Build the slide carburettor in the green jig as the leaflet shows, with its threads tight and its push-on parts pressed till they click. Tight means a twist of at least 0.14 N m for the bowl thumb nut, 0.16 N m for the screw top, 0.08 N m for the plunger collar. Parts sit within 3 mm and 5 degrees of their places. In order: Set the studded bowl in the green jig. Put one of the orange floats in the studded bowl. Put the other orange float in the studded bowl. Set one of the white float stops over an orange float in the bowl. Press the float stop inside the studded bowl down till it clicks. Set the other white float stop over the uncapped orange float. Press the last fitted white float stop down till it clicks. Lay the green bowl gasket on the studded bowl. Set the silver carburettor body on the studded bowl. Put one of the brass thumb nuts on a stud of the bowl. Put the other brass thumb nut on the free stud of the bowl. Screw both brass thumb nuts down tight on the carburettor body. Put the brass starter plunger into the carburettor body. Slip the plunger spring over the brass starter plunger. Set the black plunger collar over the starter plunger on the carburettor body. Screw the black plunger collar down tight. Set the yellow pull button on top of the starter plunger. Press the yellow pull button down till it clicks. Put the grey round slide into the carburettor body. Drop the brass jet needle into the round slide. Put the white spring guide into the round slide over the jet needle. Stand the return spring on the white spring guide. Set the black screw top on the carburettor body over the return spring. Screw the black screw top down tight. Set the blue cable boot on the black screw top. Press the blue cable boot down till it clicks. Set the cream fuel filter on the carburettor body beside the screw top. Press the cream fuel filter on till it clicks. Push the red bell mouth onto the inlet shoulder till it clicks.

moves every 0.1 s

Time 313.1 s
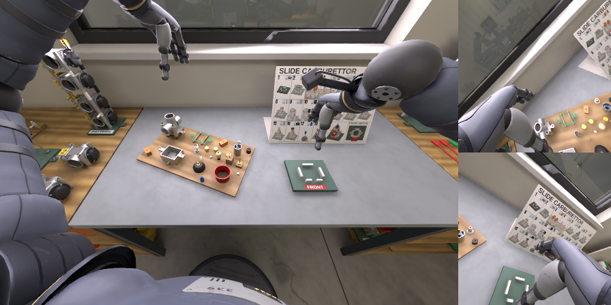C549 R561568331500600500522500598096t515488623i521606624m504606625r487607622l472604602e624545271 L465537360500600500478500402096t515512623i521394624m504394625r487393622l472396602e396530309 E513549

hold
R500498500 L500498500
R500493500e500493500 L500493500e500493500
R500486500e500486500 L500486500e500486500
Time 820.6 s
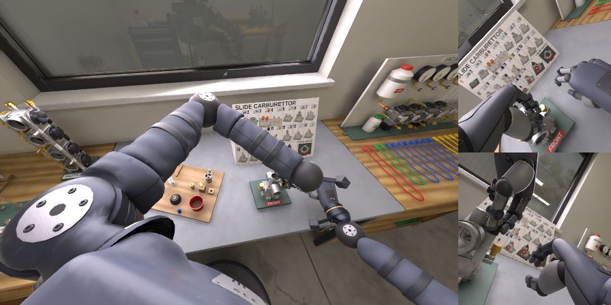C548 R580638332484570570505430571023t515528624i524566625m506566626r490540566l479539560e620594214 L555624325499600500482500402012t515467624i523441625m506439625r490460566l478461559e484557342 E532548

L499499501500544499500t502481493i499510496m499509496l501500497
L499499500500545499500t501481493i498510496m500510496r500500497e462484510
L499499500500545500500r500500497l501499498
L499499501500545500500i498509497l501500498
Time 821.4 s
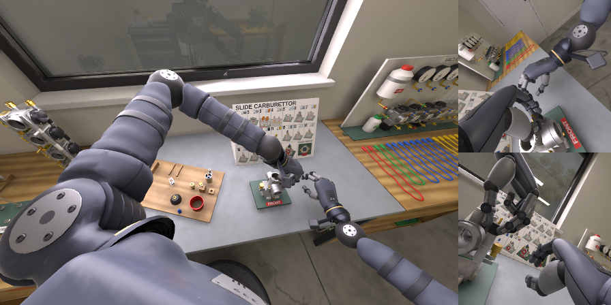C548 R580638332484570570505430571023t515528624i524566625m506566626r490540566l479539560e621594214 L555625325500600501402500482009t516466623i524442625m506440625r491460559l479460554e461545346 E532548

Lt499485495i498507498m500508497r499499498l500499498
Lt499488496i499506498m500506497l500499498
Lt499490497i499505498m500505498r500499499
L500500501500497501500t500496499i500502499m500502499r501500500l500501500
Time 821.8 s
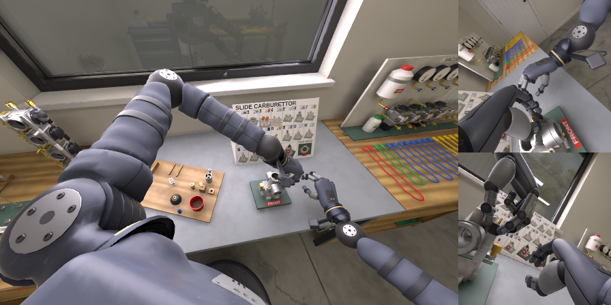C548 R580638332484570570505430571023t515528624i524566625m506566626r490540566l479539560e621594214 L555624325500600500402500482010t516467624i524442625m506440625r490459557l478459552e460545346 E532548

L500500500500492501500t500501500i500499500m500499500r501501501l500501501
L500500500500478500500t500502500i500498500m500498500r500501501
L500500500500464500500t500503500i500497500m500497500e514517500
L500500500500456500500e525514498
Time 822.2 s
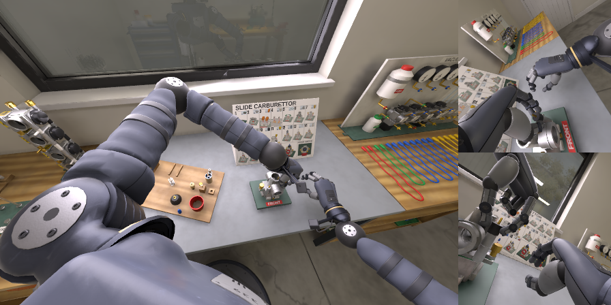C548 R580638332484570570505430571023t515528624i524566625m506566626r490540566l479539560e621594214 L554625325500600500411500454015t516469624i524440625m506438625r491460558l478460552e463550346 E532548

L501500499500455500500t500501500i500498500
L501500499500455500500e537512493
L501500499501458500500i500498500m500499500r500500502l501500502
L500500499501473501500i500498500
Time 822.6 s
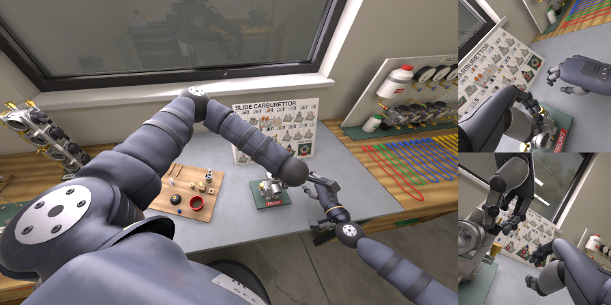C548 R580638332484570570505430571023t515528624i524566625m506566626r490540566l479539560e620594214 L555624325501600500461500408018t516470624i524437625m507436625r491460559l479460553e477555344 E532548

Lt499501500i500498500m500499500r500499504l501501505
Lr500500504
L499500500500500500500r500501503
Lr499500502l500500502
Lr499500502
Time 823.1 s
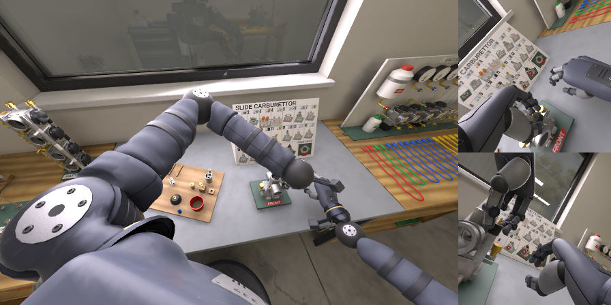C548 R580638332484570570505430571023t515528624i524566625m506566626r490540566l479539560e621594214 L555624325500600500465500406020t515471624i524436625m507436625r491460563l479461558e480556343 E532548

L500500500500499500500t500497500i500504500m500504500r500499503l500500502
L500500500500495500500t500496500m500505500
L500500500500492500500i500505500m500505500r500500501
Lt500497500m500501500
